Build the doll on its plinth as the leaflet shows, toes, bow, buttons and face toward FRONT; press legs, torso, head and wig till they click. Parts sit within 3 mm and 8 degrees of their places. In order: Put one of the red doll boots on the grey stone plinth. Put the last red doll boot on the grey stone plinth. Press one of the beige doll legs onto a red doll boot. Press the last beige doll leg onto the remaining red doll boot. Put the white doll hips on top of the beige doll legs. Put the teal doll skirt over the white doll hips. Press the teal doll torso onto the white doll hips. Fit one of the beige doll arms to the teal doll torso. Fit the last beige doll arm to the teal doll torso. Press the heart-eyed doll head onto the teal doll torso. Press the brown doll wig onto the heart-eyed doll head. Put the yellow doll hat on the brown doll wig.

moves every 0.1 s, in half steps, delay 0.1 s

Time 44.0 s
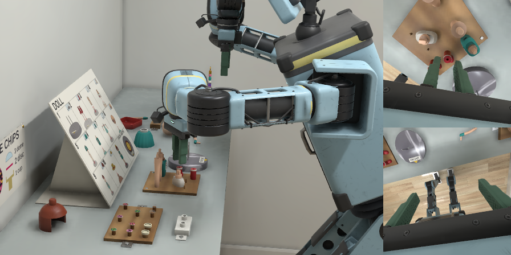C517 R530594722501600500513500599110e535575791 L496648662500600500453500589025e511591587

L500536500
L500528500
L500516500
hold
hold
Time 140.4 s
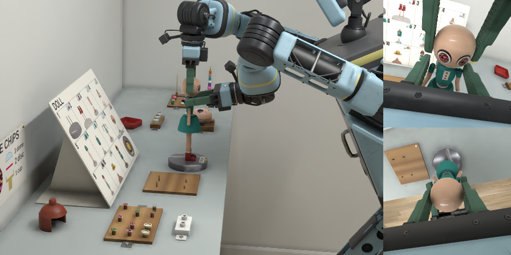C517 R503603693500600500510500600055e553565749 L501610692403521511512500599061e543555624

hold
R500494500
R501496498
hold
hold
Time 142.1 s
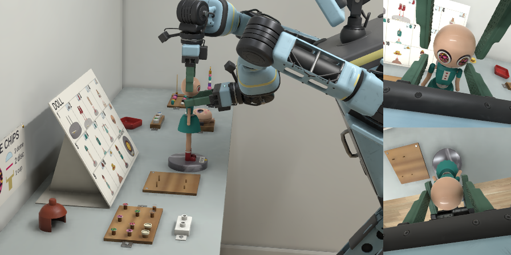C517 R503600693501600500510500600067e553564749 L500610692403521511512500599073e543555624

R500428510500500500513 L534492496
R510442539e518458525 L555488495
R519470572e523466570 L569482494
R527492601e527480601 L557464497
R529504611500502500500e535488610 L532444498500500500460
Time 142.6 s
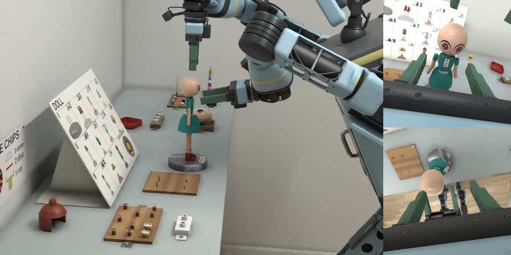C517 R506587704501600500509500600080e558555753 L513606690403521512512500599073e544553625

R530506613e540494606 L507422491501498496500
R531508612e543506601 L489416476499500489500
R531506612500502500500e545514595 L467440445496502476500
R528508609e547518586 L449472416495502465500
R523516593e542518569 L441496401495502458500e517522357
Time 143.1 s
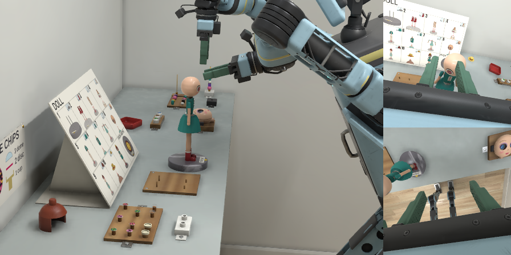C517 R515589735500600499511501599080e569555783 L511588682406534511512501599033e550542609

R518526571e533518552 L439506397495502455500e514550368
R510532539 L440510396494502457500
R504530514 L440510396494502457500
R502518501 L441508397494502457500
L444512397494502457500
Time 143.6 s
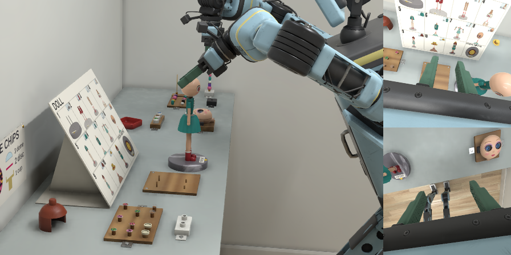C517 R518596748500600499511501599080e577560795 L494590654429570510514501599033e555551577

L446518398494502457500
L446528401492502458500
L451540410494502462500e487524500
L460550422495502468500e484520508
L469554439494502475500
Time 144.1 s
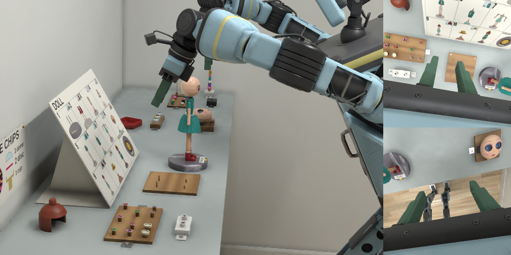C517 R518596748500600500511500599080e577560795 L480598627461592507516500599033e555558570

L477554456497502482500
L482554468497500488500
L487558474497500490500
L491560480499500492500
L492562484498500493500
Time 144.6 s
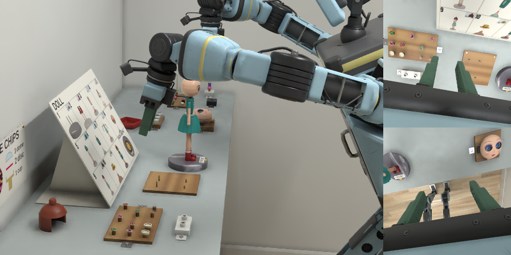C517 R518596748500600500511500599080e577560795 L474614617476597504518500598033e551565572

L494562488498500496500
L496562492500500497500
L498552496e496518499
L500540497e497508500
L500520500e498506499
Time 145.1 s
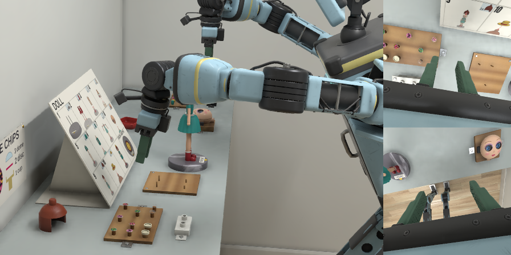C517 R518596748500600500511500599080e577560795 L473629614480598504517500598033e549572571

L502508501e499502502
hold
hold
B501500500
B505504500
B511510500
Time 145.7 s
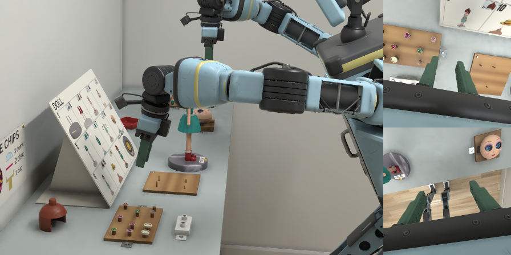C517 R518596748500600500511500599080e577560795 L473631614479598504517500598033e549573571

B519516500
R494502495 B526522500
B532527501
B537531501
B539533500
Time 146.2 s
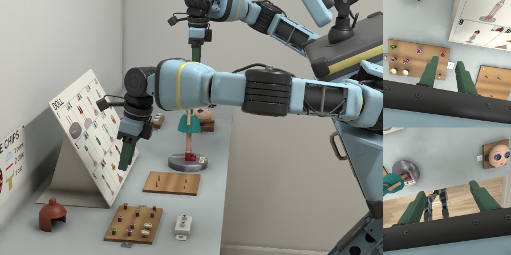C517 R506596740500600499511501599080e564560787 L461631606479598504517500598033e537573563

B539534500
B537532500
B535530501
B530526501
B525521500
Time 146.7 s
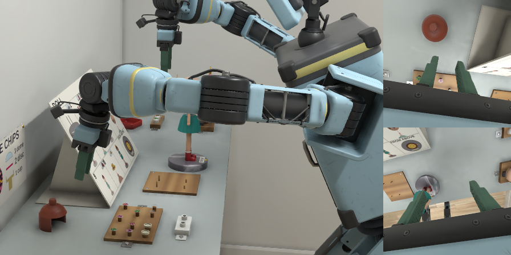C517 R482596724500600500511500599080e541560771 L438631590479598504517500599033e514573547

B518515500
B510509500
hold
hold
hold
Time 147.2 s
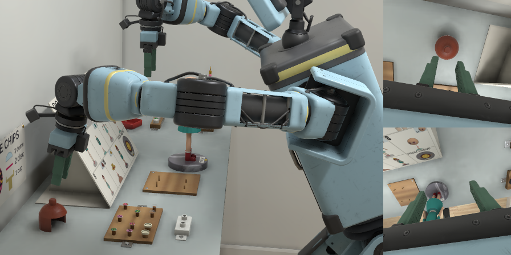C517 R473596717500600500511500599080e532560765 L428631583480598504517500599033e505573541

hold
hold
hold
hold
hold
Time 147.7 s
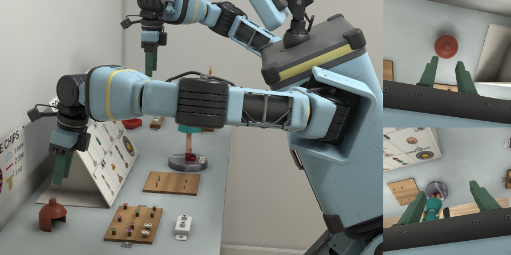C517 R473596717500600500511500599080e532560765 L429631584479598504517500599033e505573541

hold
L487512500
L476526501
L476534501
L482532501
L492520501
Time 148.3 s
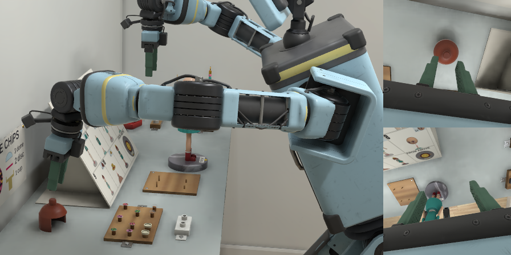C517 R473596717500600500511500599080e532560765 L425636584480598504517500599033e502575544

hold
L500500500
hold
L500504500
L497516500
L494528501498498499500
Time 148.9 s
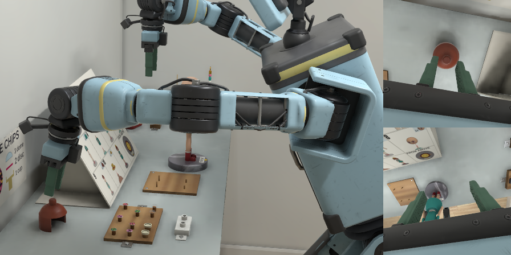C517 R473596717500600500511500599080e532560765 L424639584479598504517500599033e502577545

L493532502
L494528501
L497516500
hold
L500500500
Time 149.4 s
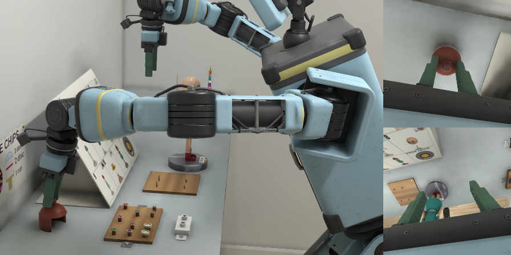C517 R473596717500600500511500599080e532560765 L422645584480598503516500599033e500580547

L500500500500500500467
hold
hold
hold
hold
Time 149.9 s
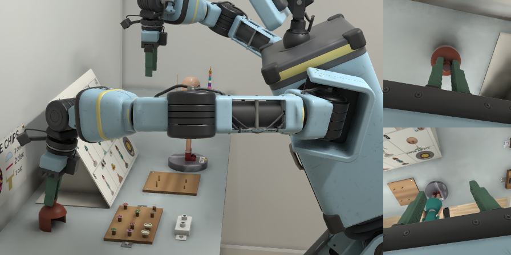C517 R473596717500600500511500599080e532560765 L422645584480598503516500599015e500580547

hold
L500488500
L500472500
L506452502500496500500
L519440505500490500500
L545438511500480500500
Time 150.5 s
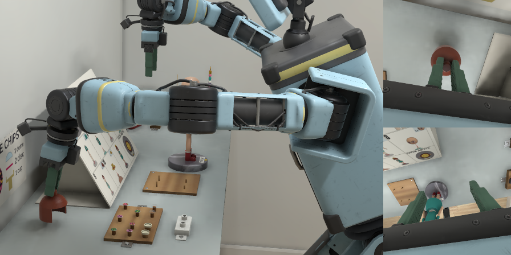C517 R473596717500600500511500599080e532560765 L423638585480598503514500599015e501578546

L569444516500470500500e532454467
L570454518500468500500
L562462516501472498500
L547474512501478498500
L529482508501486498500
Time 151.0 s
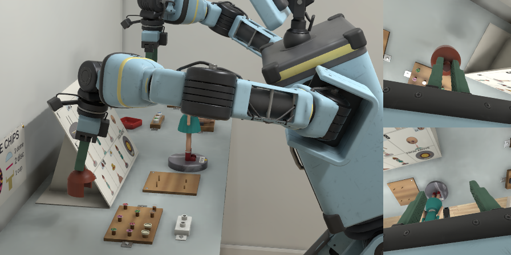C517 R474596717500600500511500599080e532560765 L440624588479598498489500599015e508568539

L513492503
hold
hold
hold
B499499500
B496495500
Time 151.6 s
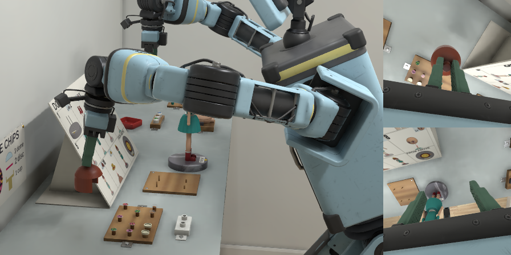C517 R473596717500600500511500599080e532560765 L442623589480598497484500599015e509566537

B492490500
B488484500
B484479500
B480475500
B477472500
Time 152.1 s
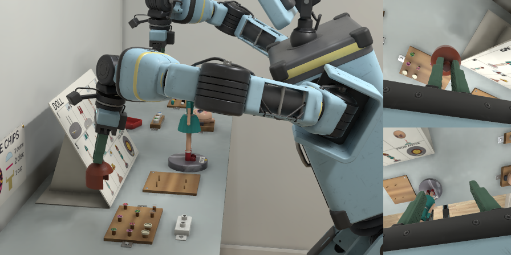C517 R480596725500600500511500599080e538560771 L449623596480598497485500599015e515566543

B475469500
B474467500
B473465500
B472464500
B471465500
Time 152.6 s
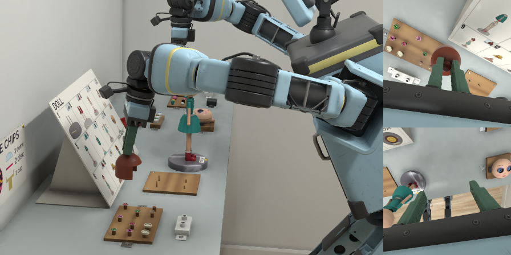C517 R497596741500600500511500599080e554560787 L466623613480598497485500599015e530566559

B472466500
B474467500
B476470500
B479473500
B482477500
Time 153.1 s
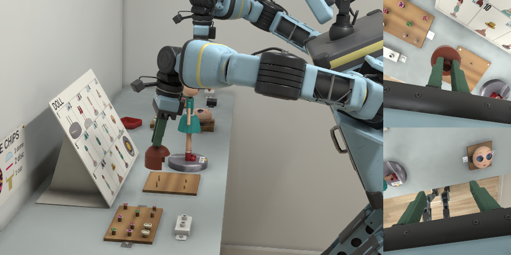C517 R513596758500600499511501599080e571560804 L482623629479598497485500599015e547566576

B485481500
L498502499 B489486500
B493491500
hold
hold
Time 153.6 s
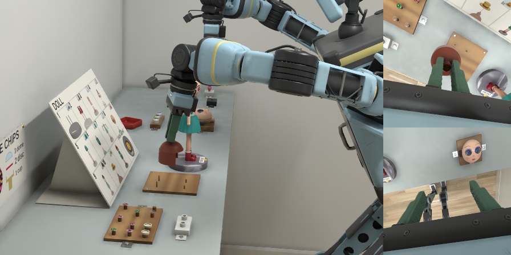C517 R521596765500600499511501599080e579560812 L490623637479598497485500599015e556566585

hold
hold
hold
R501484498
R499468492501500506500
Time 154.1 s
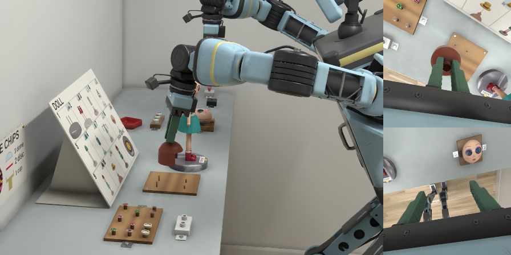C517 R520595765500600499511501599080e579560812 L489623637479598497485500599015e556566585

R495456468502500517500
R492454443502500530500
R490468420503500544500
R488486406504500552500e499470479
R487494398505498555500
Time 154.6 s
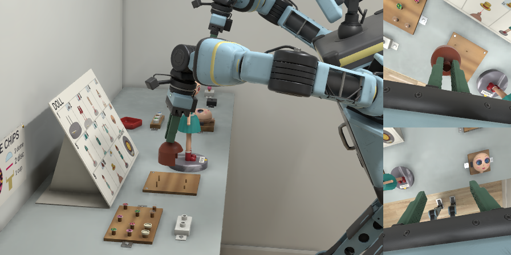C517 R518586751473596503511500599080e579555809 L489623637480598497485500599015e556566585

R487492398503498554500
R489492399503498554500
R490492400503498554500
R491492398503500554500
R491496398503500554500e471474408
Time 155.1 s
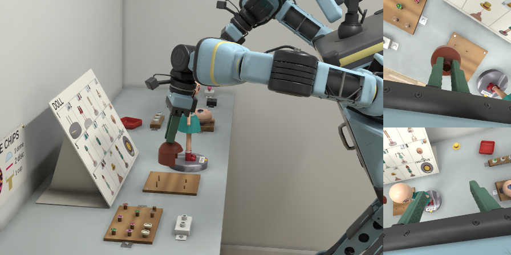C517 R514584723429570507510500599080e574547796 L489623637480598497485500599015e556566585

R493508403503498554500
R496520409503498551500 L500498503
R497532426502500540500 L501486511
R497542446500500528500 L504472524
R497546465501500521500 L509450543
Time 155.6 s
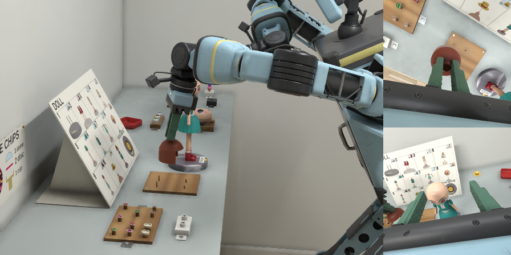C517 R513589699406532510510500599080e565545769 L490621638480598497485500599015e556566586

R500552474502500514500 L514430560
R501556483501500508500 L517416572
R500558487501500506495e490520461 L517410578e491448557
R499550494e495514468 L516408579
R501536498 L516406579
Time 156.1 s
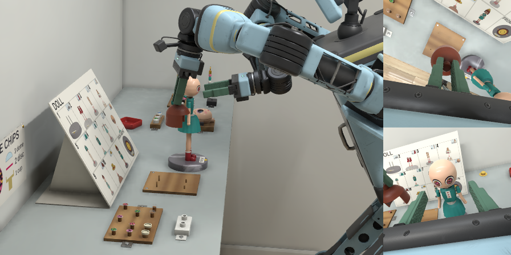C517 R512604693403521510510500599075e560553755 L494600656479598497485500599015e553556596

R500520500500500500500 L518408581
R500506500 L518406581
L517406578
L517410578
L517424578e513462590
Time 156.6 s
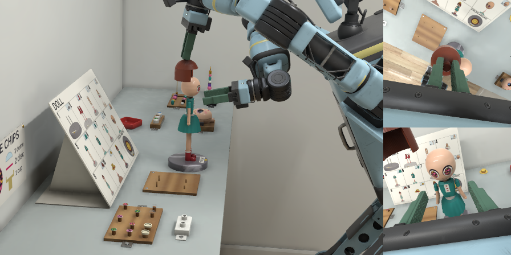C517 R512608693403521510511500599075e559555752 L499574678480598497484500599015e553543617

L515446574
L512492556
L508536532
L503550512
L499540502
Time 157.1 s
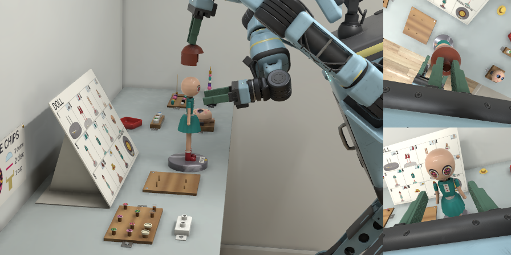C517 R512608693403521510511500599075e559555752 L503570693479598497485500599015e554539633

R500500500 L500522500
hold
hold
L500502500
hold
hold
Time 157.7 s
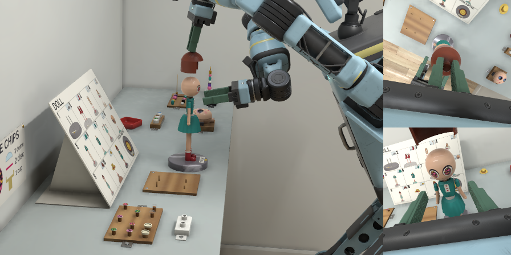C517 R512608693403521510511500599075e559555752 L503574693479598497484500599015e553541631

hold
L498500499
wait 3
R487502500
R476504501502502501500
R470506502
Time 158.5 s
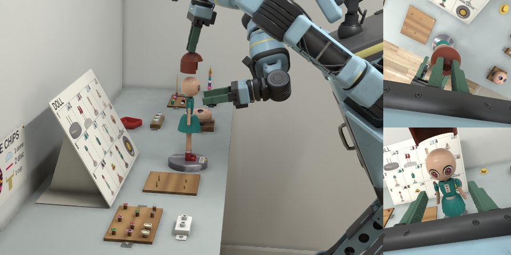C517 R510608693403521511511500599075e558556752 L503574693479598497484500599015e552541631

R467506499
R469504501
R472504503
R475506503
R478506503
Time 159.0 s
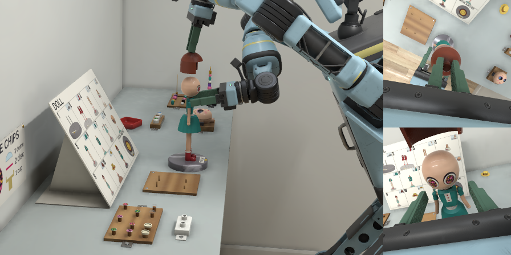C517 R503609693403520511512499599075e558557753 L503574693479598497484500599015e552541631

hold
R497500500
hold
R500500500500500500486
hold
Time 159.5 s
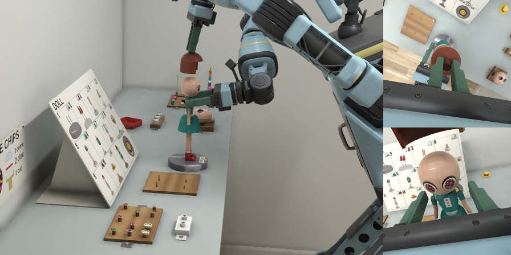C517 R500610694403520511511500599075e557558753 L503574693479598497485500599015e552541631

hold
hold
R500500500
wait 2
L500508497
L501514496498500499500
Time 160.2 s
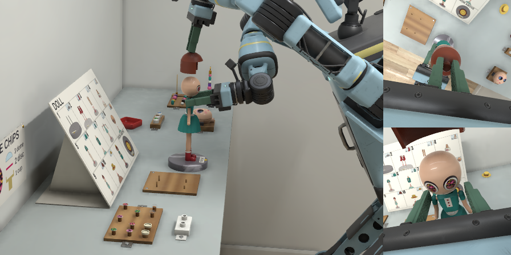C517 R500610694403520511511500599061e557558753 L503574693479598497485500599015e552541631

L500516497
L498516499
L500514500
L501512498
hold
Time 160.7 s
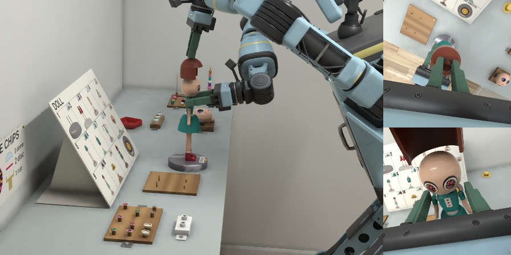C517 R500610694403520511511500599061e557558753 L503578692480598496485501599015e551543630

hold
hold
hold
L500514500
L500530500
L500538500
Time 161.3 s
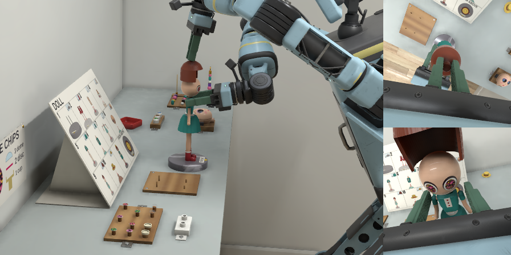C517 R500610694403520511511500599061e557558753 L503582692480598496484501599015e551544629

L500538500
L500534500e497504495
L500530500e498502496
L500524500e495508496
L500520500
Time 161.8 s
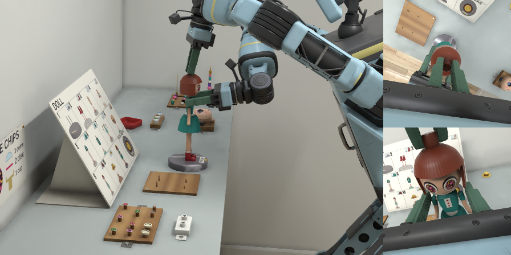C517 R500610694403520511511500599061e557558753 L503590692480598496484501599015e550546627

L500514500
hold
hold
L499504502
L499496502
L500494503
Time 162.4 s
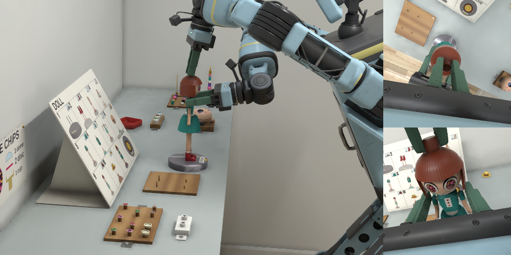C517 R500610694403520511511499599061e557558753 L503591692479598496484501599015e549547627

L502494501
hold
hold
hold
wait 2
L500498500
